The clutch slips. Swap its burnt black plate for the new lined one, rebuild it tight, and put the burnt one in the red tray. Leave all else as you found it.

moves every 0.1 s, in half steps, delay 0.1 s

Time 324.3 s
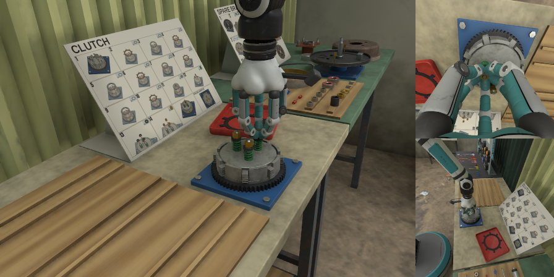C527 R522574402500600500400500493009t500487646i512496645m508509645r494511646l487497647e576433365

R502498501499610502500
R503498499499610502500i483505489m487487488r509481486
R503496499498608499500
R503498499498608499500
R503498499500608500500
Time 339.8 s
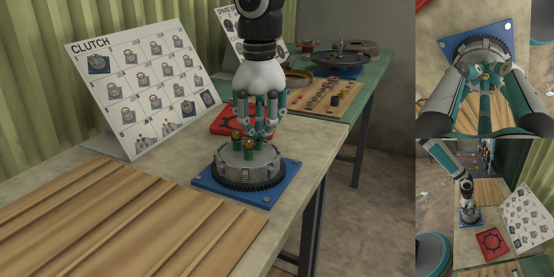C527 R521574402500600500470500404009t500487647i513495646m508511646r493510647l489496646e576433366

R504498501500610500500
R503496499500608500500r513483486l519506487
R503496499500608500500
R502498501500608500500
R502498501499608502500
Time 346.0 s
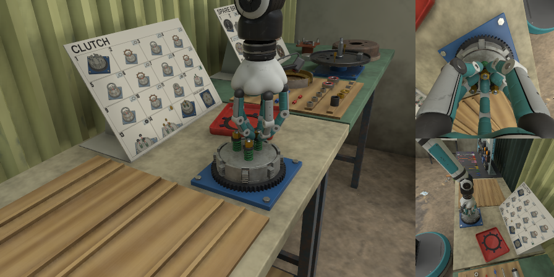C527 R522574402500600500469500405021t500482647i517495647m511515646r489515646l482494647e576433366

R502498501499470502500
hold
hold
R504498499500504500500t500502500i498500500l502500500
R504498499500506500500t500505500i495501500m497497501r502497501l505501500
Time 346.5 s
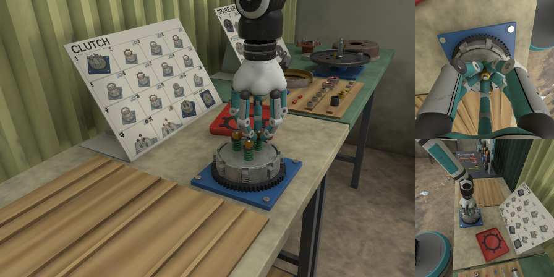C527 R522574402499600500490500400021t500482647i517495647m511515646r489515646l482494647e576433366

R503498499500510500500t500506500i495502500l505502500
R502498501500518500500t500506500i494502500m497496500r503496500l506502500
R502498501500538500500t500501499i494502499m496495499r504495499l502501499
R503498499500558500500i499500499m496495499r501498499l501500499
R503498499500580500500t500508496i491503495m494492495r505491495l510503495
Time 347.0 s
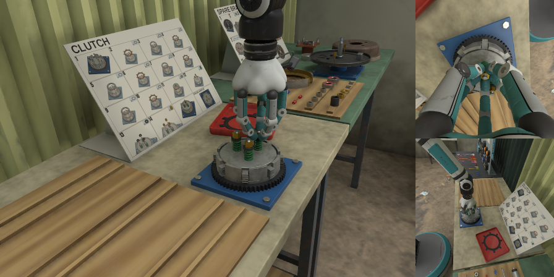C527 R522574402500600500468500405013t500486647i512496648m509511648r492513648l486496648e576433366

R502498501500596500500t500515493i483507489m490487490r510485489l519505489
R502498501500604500500t500519490i477509484m486482484r514480484l526507483
R502498501500606500500i478508484r513479484
R500498500500606500500t500516490r511478484
R499498502500604500500m485484484l523507484
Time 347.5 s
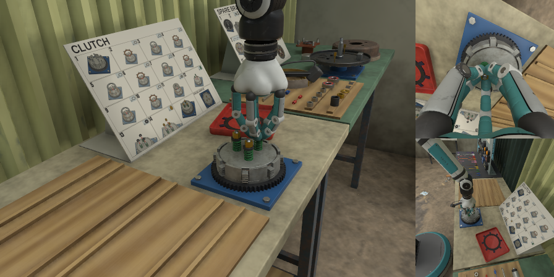C527 R522574402500600500406500466009t500489647i510496647m508509647r494512647l488496647e576433366

R501498503500604500500r510478484
R501498503499606502500
R501498503499606502500
R501498503499606502500
R501498503500604500500i479509485m484484485r508477484
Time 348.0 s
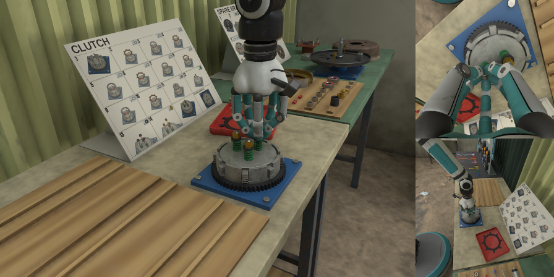C527 R522574402500600500418500558009t500489647i510496647m508509646r494512647l488496647e576433366

R501498503500604500500
R503498503499606502500
R503498503499606502500
R504498501500606500500
R504498501500606500500m483485485r507476484
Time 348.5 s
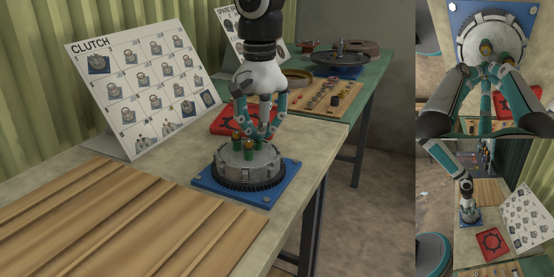C527 R521574402500600500501500600009t500489647i510496647m508509646r494512647l488496647e576433366

R504498501500606500500
R504498501500606500500
R504498501500602500500i480511485m482486485r507475484l523505484
R504498501500598500500
R504498499500592500500
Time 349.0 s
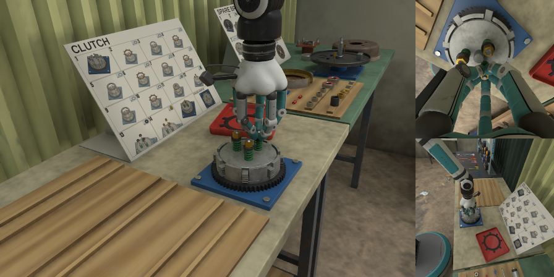C527 R521574402500600500582500557009t500489647i510495646m509508646r494512647l488497647e576433366

R504498499500584500500
R504498499500570500500i481513485m481487485r506475483l524504484
R504498499500558500500
R504498499500538500500i482515485m478487485r510478484l524502485
R504498499500518500500
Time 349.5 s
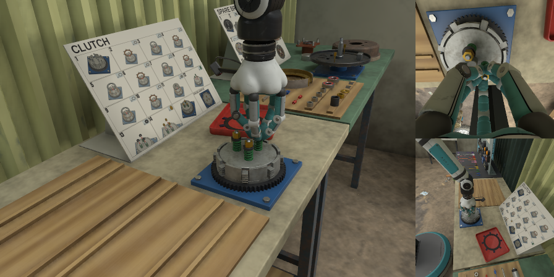C527 R521574402500600500600500496010t500489647i510494646m511508646r490509646l488498646e576433366

Rm476489484r513479484l524500485
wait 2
Rt500515491i482513485m478487484r513481484l522502485
Rt500507496i491506494m491493494r507490493l511500494
Rt500499500i500500501m500500501r500500501l500501500
Ri501500500m500501500r499501500l499500500
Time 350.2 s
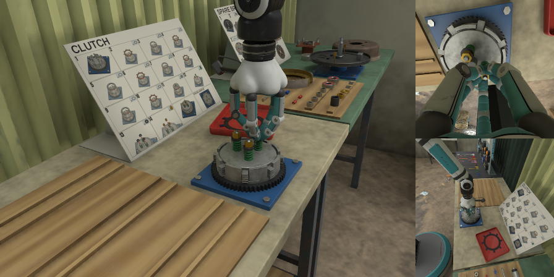C527 R521574402500600500600500492010t500489647i510494647m511508647r490509646l488497646e576433366

Rm500501500
Rt500500499i500501499m499501499r499501499l500500499
Rt500499499i501500499m500502499l499499499
Rt500495499i505499499m502506499r497504500l495498499
R504498501t500494499i507500499m501507499r499505500l494497500
Ri506501499m500505500r500504500l496498500
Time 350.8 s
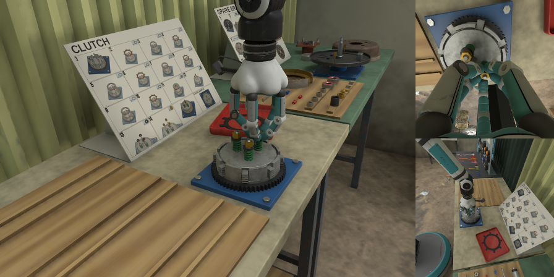C527 R522574402500600500600500492016t500485647i514493647m512511646r488511646l485496646e576433366

Rt500498501i503501501m499502501l499499501
R502486501t500500501i500501501
R502468501m499499500r501500500
R500462500500476500500
R494468500500440500500m499500500
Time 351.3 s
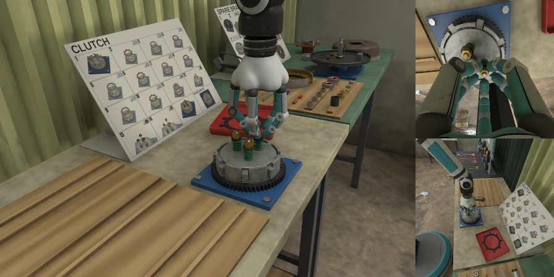C527 R522571402500600500600500492023t500480647i518494647m512516647r488515646l482494647e577431365

R487478500500412500500
R483486501500398500500
R481492500500390500500
R479496502499388502500
R477500501499388502500
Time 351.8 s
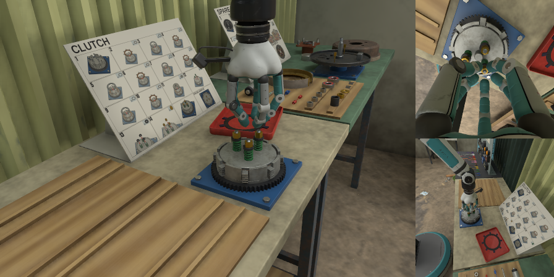C527 R518566402500600500577500564022t500481647i518494647m511516647r489515646l482494647e578430363

R477502501500388500500
R479504500500390500500
R483506501500392500500
R489512501500402500500
R493518502499430502500
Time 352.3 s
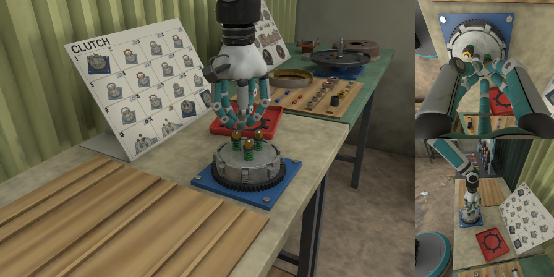C527 R512567402500600500485500599022t500481647i518494647m511516647r489515646l482494647e574433364

R497526501499460502500
R502528501500482500500
R502522501
R502512501
hold
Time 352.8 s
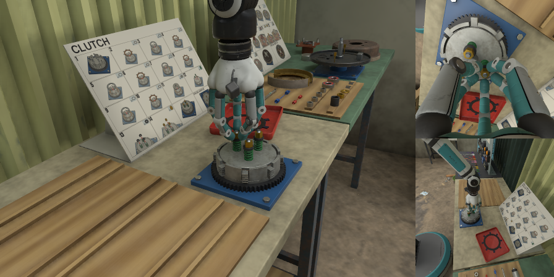C527 R511574402500600500451500587022t500481647i518494647m511516647r489515646l482494647e571437366

hold
R503496499500502500500t500502500i498501500m499499500l501500500
R503496499500506500500t500505500i495502500m497496500r502497501l505501500
R502496501500512500500t500506500i495502500m497496500l505502500
R502498501499520502500t500506500i494502500m497495500r503496500l505502500
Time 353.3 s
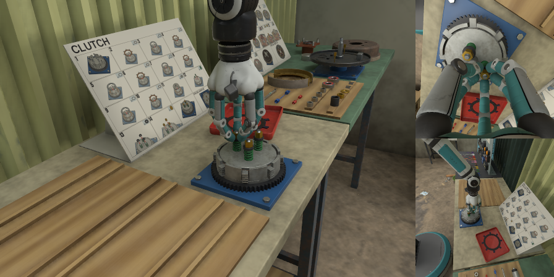C527 R511574402500600500454500589018t500484647i515495647m510514647r489514647l484495647e570437366

R502498501499538502500t500506499m497495499r504495499l506502499
R502498501500558500500t500500499i499500499m499499499r504495499l501500499
R502498501500580500500t500505497i493502496m496496497r503496497l506501497
R502500501500598500500t500511494i485505491m491489492r507489492l514503492
R503498499500608500500t500517491i478508486m487483487r510482486l522505486
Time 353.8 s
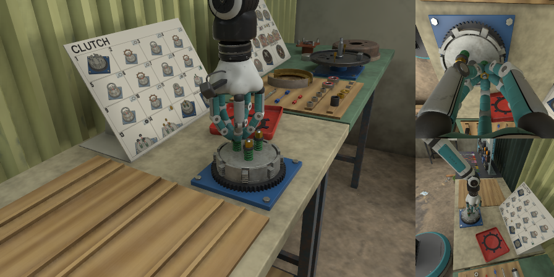C527 R510574402500600500504500600011t500486647i512495647m508511647r493512647l486497647e571437366

R503498499500610500500t500518489i477509484m486482485r511480484l525505483
R504498501500610500500t500517490r511480485
R504498501500608500500r510479485
R503498499500604500500t500515491i481509487m486486488r507481487l522503486
R504498499500600500500t500516490i480511485m484485486r507478485l523505484
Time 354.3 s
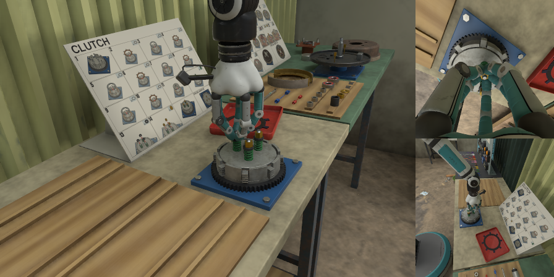C527 R510574402500600500586500551009t500488646i510494646m509508646r496512646l488496646e570437366

R504498499500592500500t500514492i482510487m484487488r505479487l521505487
R504498499500582500500t500516490i480512485m483486486r505477485l523505485
R504498499500568500500i481514485m481487486r504476485l523503485
R504498501500556500500i481516485m478489486r505476485l524500485
R504498501498536499500i481517485m476490486r508479486l523498486
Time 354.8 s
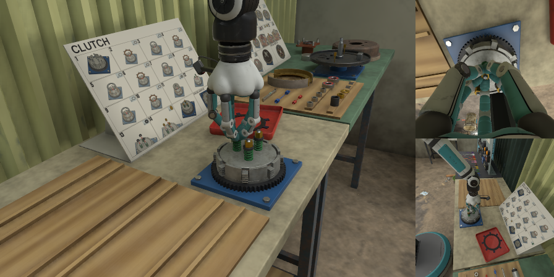C527 R510574402499600500598501480010t500488647i510492647m513506646r493510646l488500646e570437366

R504498501498516499500i482518484m475491485l524495485
Ri482519484m474491485r508478485l525493485
Rt501517490m473492485l525491485
hold
Rt501515490i481515485m477490485r510482487l524494485
